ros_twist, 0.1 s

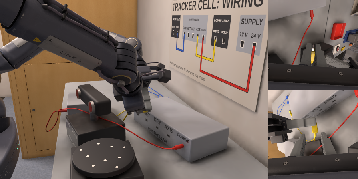R 548 -73 173, 35 66 -66, 0 -71 -71, 34. L 589 -40 143, 3 -70 -71, 0 -71 70, 8. Base. Camera 383 -676 415, 24 92 -30, 97 -25 0

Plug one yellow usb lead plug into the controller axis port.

right_twist: {linear: {x: 0.003, y: 0.009, z: -0.012}, angular: {x: 0.00, y: -0.01, z: 0.04}}
right_gripper: {position: 0.034}
left_twist: {linear: {x: 0.000, y: 0.000, z: 0.000}, angular: {x: 0.00, y: 0.00, z: 0.00}}
left_gripper: {position: 0.000}
cmd_vel: {linear: {x: 0.000, y: 0.000}, angular: {z: 0.00}}
